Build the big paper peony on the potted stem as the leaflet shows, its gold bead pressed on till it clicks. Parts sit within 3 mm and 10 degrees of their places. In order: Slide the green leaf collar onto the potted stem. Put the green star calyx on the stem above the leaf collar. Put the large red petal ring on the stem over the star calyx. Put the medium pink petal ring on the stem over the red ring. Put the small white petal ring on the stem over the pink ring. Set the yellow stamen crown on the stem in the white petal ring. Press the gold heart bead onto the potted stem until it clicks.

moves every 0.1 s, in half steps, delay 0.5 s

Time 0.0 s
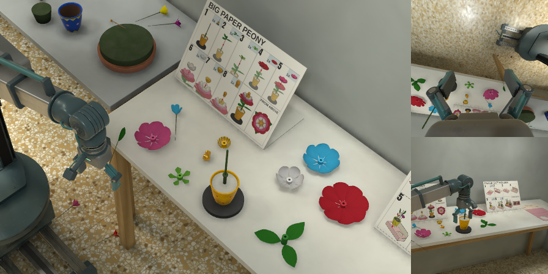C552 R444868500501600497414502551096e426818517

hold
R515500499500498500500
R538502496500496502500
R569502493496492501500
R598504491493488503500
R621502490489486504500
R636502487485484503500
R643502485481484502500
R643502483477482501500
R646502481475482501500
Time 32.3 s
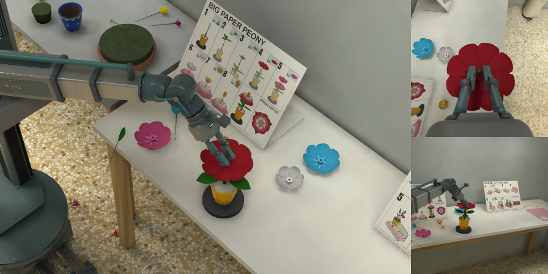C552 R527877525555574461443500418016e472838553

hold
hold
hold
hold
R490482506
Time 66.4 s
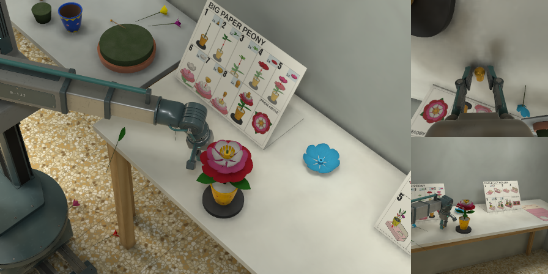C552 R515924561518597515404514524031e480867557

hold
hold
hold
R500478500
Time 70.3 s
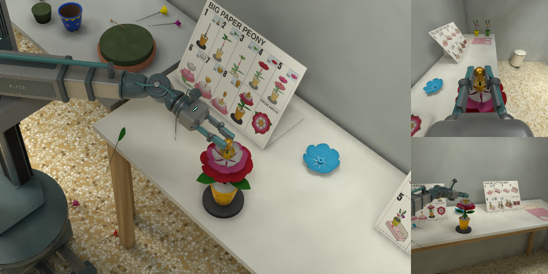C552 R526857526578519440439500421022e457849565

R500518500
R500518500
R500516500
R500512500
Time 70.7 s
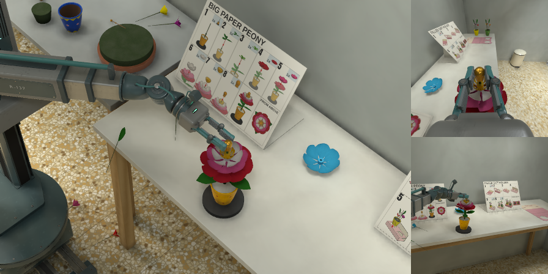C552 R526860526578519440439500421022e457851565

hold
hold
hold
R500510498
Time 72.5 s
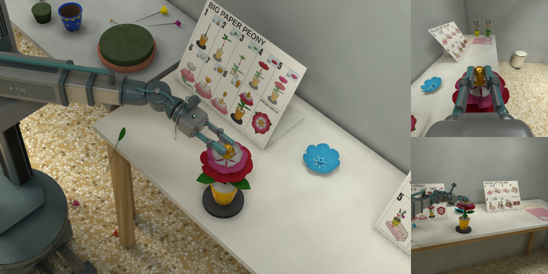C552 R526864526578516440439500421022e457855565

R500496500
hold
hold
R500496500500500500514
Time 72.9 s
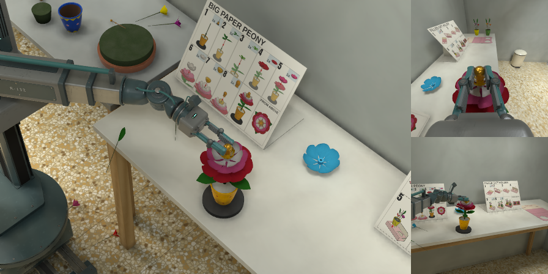C552 R526864526578518440439500421022e457854565

hold
hold
hold
hold
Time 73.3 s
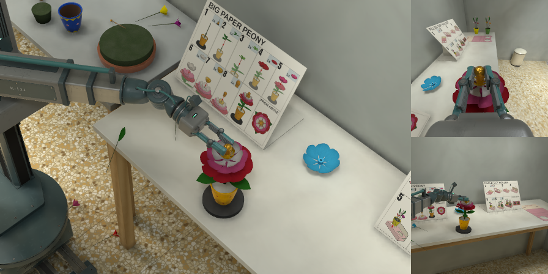C552 R526864526578519440439500421022e457854565

hold
hold
hold
R495484503500500500540
R488464510500500498540
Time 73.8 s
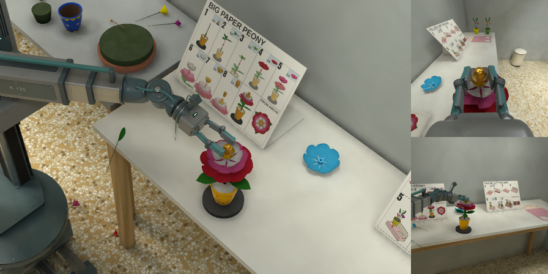C552 R526863526578519440439500421036e457853565

R482438518499498496540
R475420529498498489540
R469408540497496485537
R462402551496494481500
R459408554496492481500
R459420554496492483500
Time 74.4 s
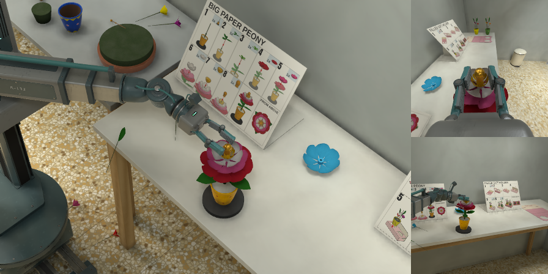C552 R525860527578519440439500421039e455850566

R467436546497492485500
R474452535498494489500
R485470521
hold
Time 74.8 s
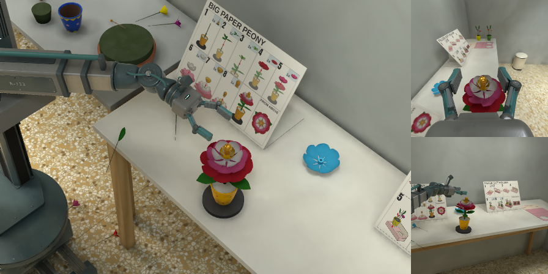C552 R520845533580512442441504419080e448841571

hold
hold
hold
hold
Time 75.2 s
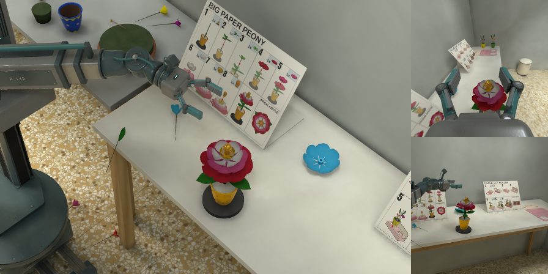C552 R514835541583505445445507417080e442837575

hold
hold
hold
hold
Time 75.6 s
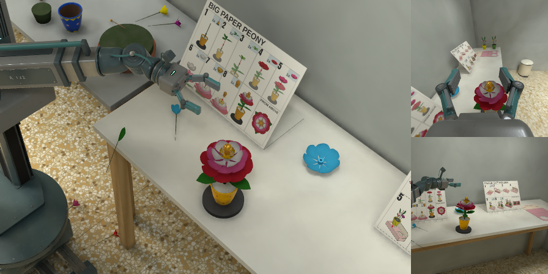C552 R514834541584504445445508417080e442837575

hold
hold
hold
hold
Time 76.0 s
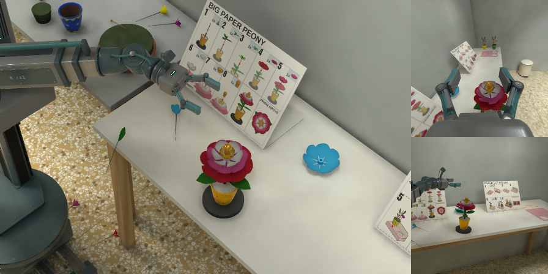C552 R514834541584504445445508417080e442837575

hold
hold
hold
hold
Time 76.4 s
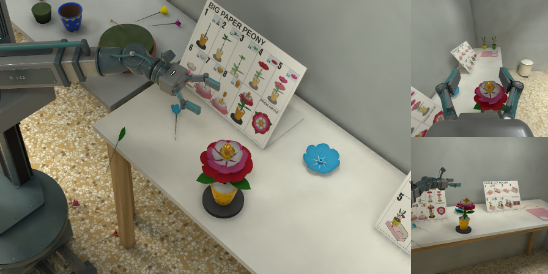C552 R514834541584504445445508417080e442837575

done
